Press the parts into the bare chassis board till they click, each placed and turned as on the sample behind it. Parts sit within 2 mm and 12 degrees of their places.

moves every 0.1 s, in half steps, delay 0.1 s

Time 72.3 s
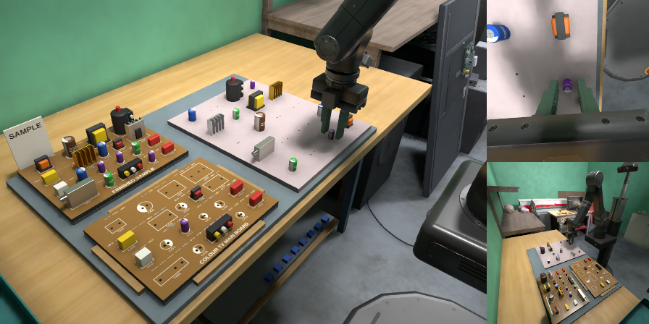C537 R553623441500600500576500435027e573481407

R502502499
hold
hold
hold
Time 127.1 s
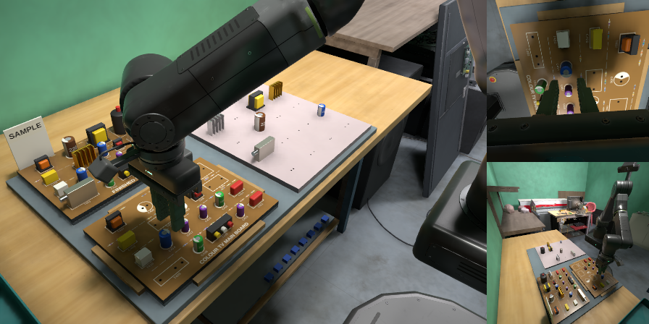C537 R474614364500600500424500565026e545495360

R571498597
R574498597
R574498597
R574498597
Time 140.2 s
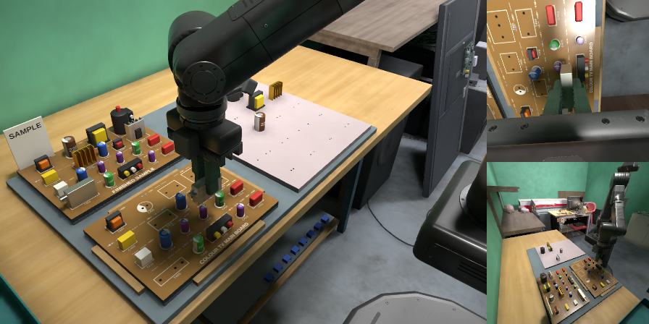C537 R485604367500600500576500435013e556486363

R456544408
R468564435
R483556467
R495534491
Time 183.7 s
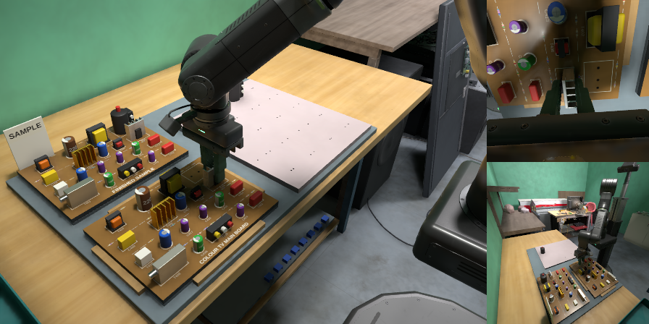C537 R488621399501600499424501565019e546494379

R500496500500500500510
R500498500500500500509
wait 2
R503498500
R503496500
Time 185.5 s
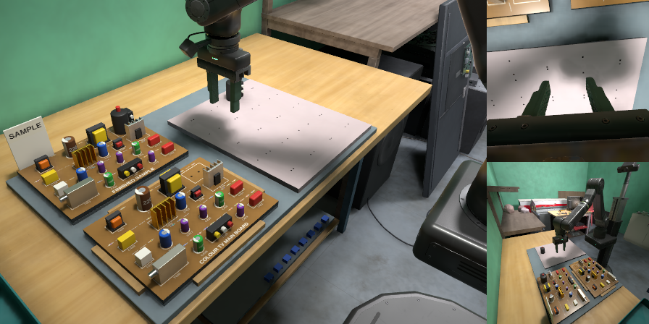C537 R492607447500600499424501565052e552492401

R513498623
R511498622
R510498617
R510500607
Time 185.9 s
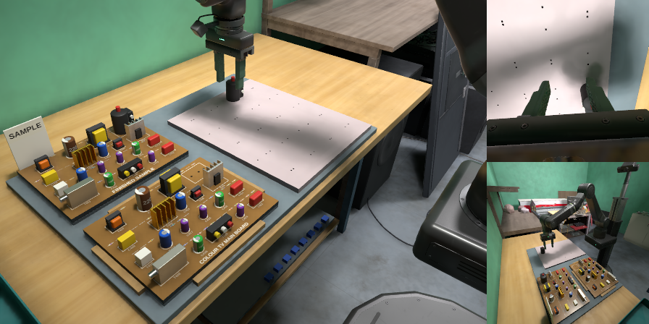C537 R494606474500600499424501565052e551500416

R508504574
R505508540
R502504514
R503500503
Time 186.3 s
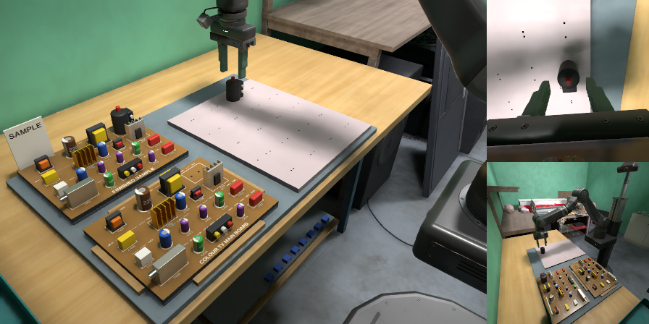C537 R495608489500600499424501565052e550508426

hold
hold
R500510497
R500522497
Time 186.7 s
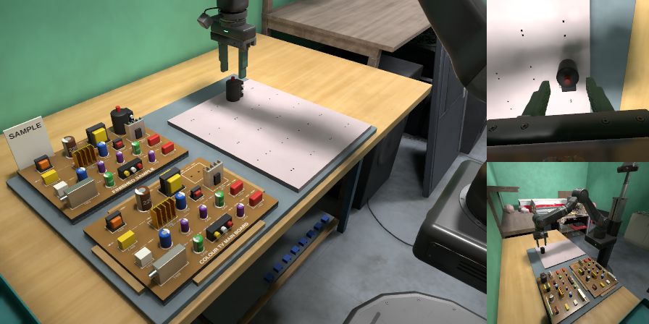C537 R495608489500600500424500565052e550508426

R502532499
R502534499
R502532499
R502528499
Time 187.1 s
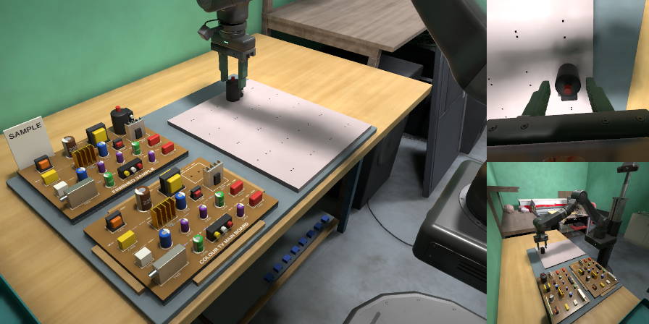C537 R495615489500600500424501565052e549511427

R502518499
R502508499500500500460
R502500499501500502460
R502498499501500502460
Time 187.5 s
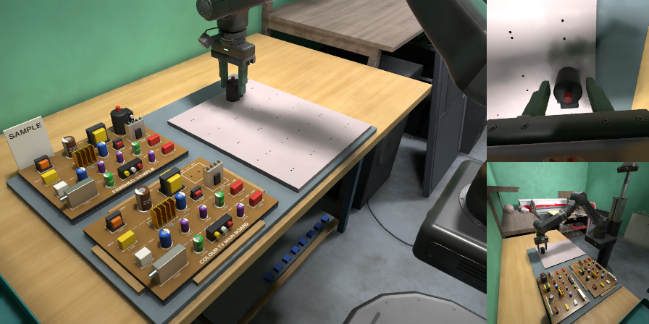C537 R495619489500600500424500565052e547513428

R502498499500500500460
R502498499500500500490
R502498499500500500490
R502496499500500500490
R502482499
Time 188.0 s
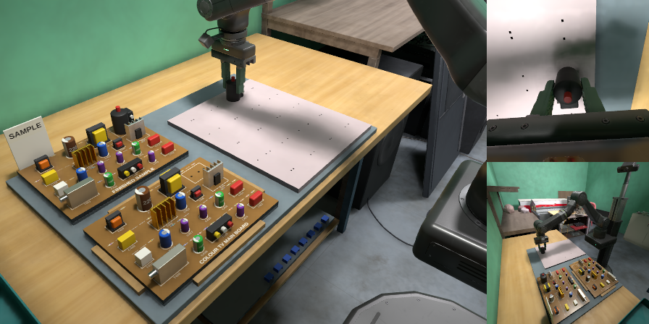C537 R495619489500600500424500565037e548513428

R500466494
R498452479
R491450455
R484466422
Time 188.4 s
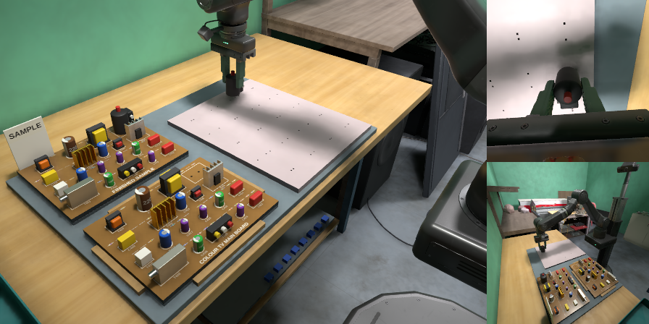C537 R495613487500600500424500565037e549509426

R479488392
R476496376
R475496374
R476498376
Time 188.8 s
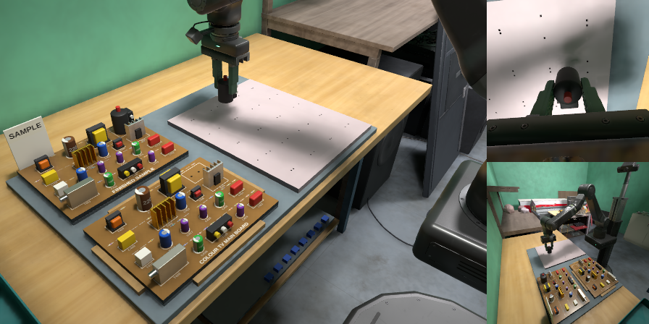C537 R490609465500600500424500565037e549501413

R476498376
R476498376
R476496376
R476496376
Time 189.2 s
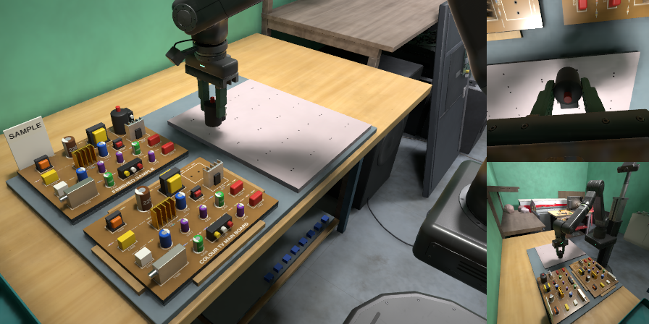C537 R484609437500600500424500565037e548495398

R477498380
R482510398497500500500
R485518421
R494524455
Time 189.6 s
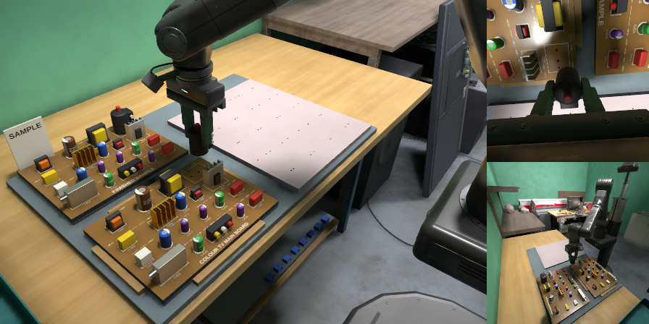C537 R479610412500600500424500565037e546494385

R500524484
R502514499500500500500
hold
hold
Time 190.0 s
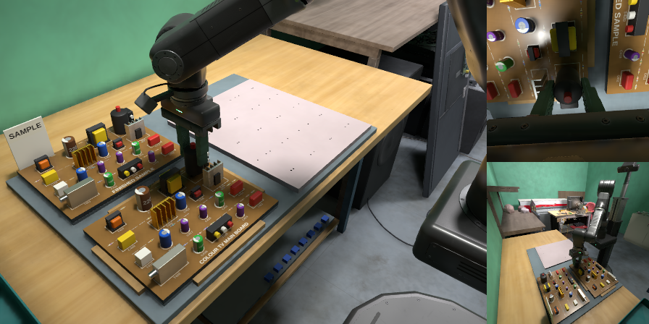C537 R478615406501600499424501565037e544496382

hold
hold
hold
R504496502
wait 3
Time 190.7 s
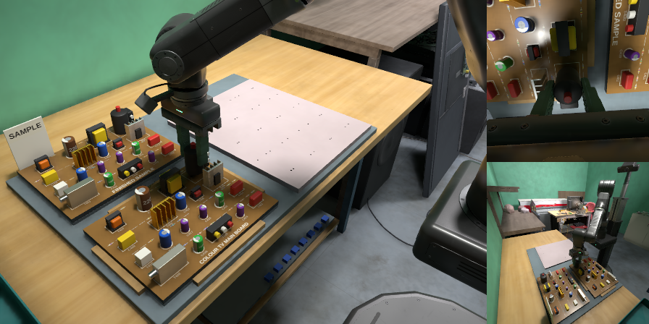C537 R478615406501600499424501565037e544496382

R503502500
R503506500
R504506502
R505502503
R504504502
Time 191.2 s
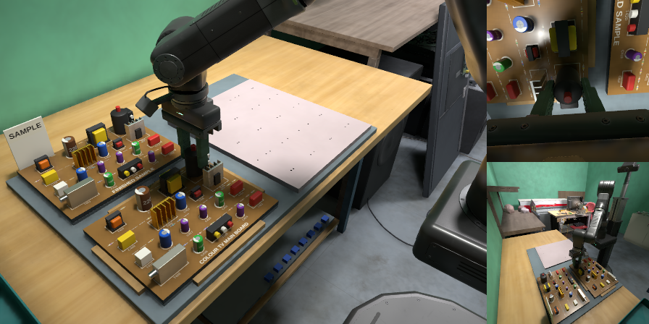C537 R478617406501600499424501565037e543496382

R501512502500500500500
R501520502
R503526500
R503528500
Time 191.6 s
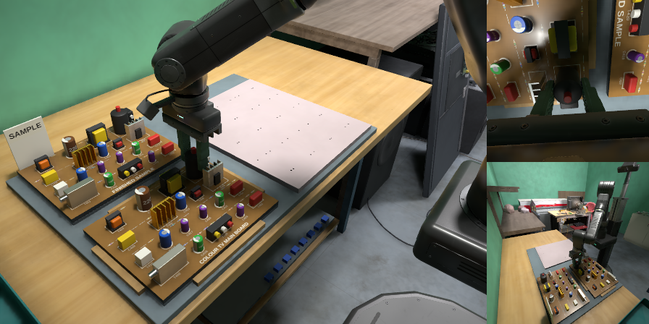C537 R478618406500600499424500565037e542497382

hold
hold
R503516500
R503504500
R504498502
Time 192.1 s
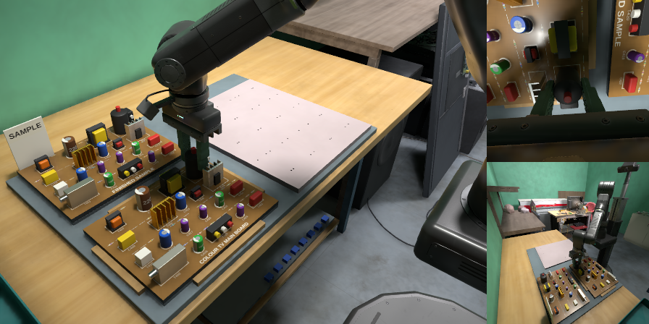C537 R478618406500600499424500565037e542498382

R504494502
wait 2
R503496500500500500510
R503498500500500500509
hold
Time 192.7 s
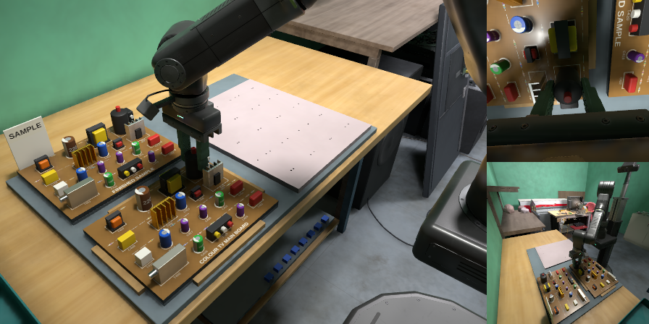C537 R478618406500600499424500565037e543497382

hold
hold
R501496502
R501484502
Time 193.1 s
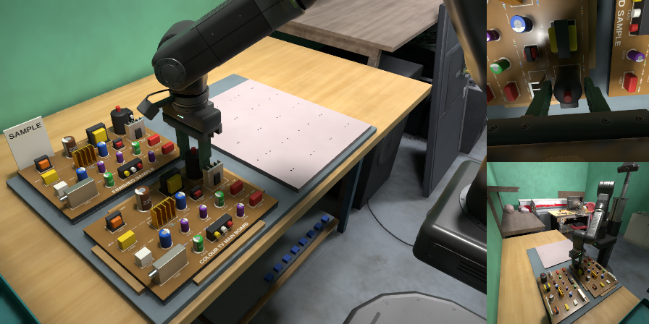C537 R478618406500600499424500565046e543497382

R503468497
R505440488
R508416472500500500540
R511404451500500500540
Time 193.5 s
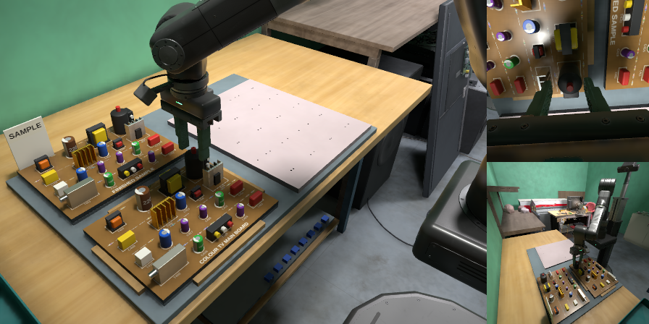C537 R478608404500600499424500565046e546493381

R512404437500500500540
R510406453500500500540
R506410479500500500540
R505432496500500500530
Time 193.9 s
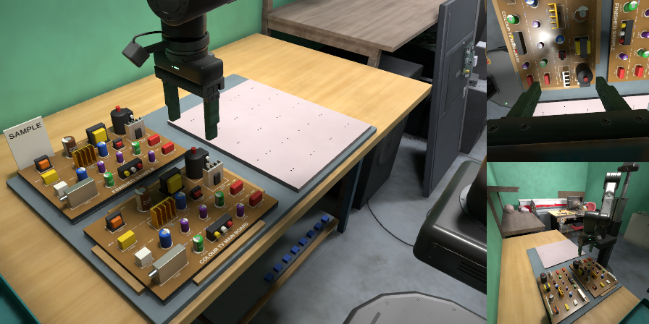C537 R480587393500600500424500565086e558484375

R503458500
R501480502
hold
hold
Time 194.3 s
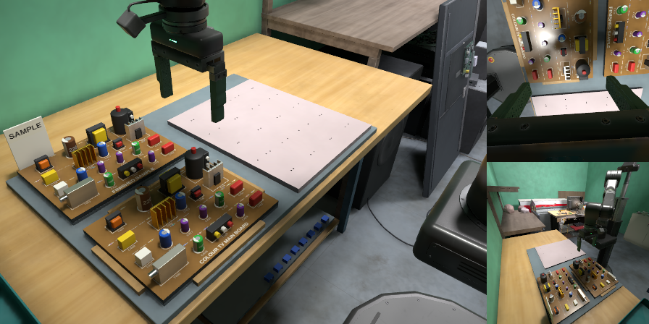C537 R480579393500600500424500565110e562481375

R503500500
hold
hold
hold
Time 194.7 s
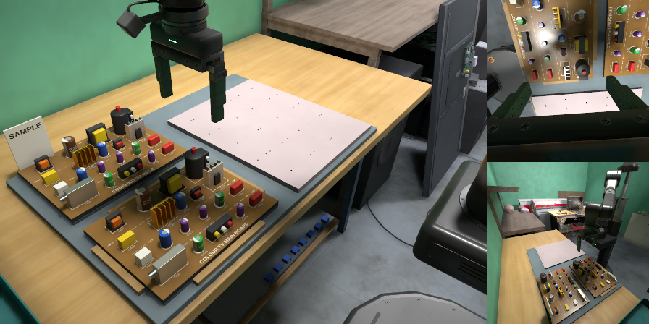C537 R480579393500600500424500565110e562481375

hold
hold
hold
hold
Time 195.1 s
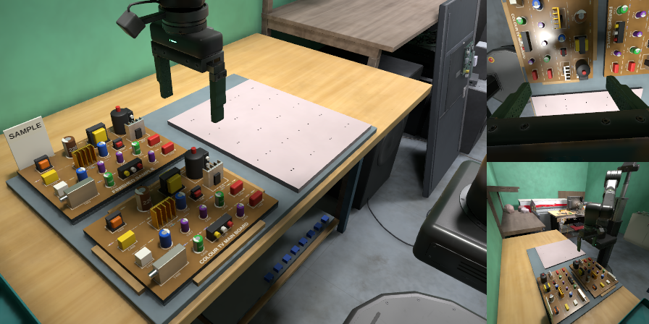C537 R480579393500600500424500565110e562481375

done
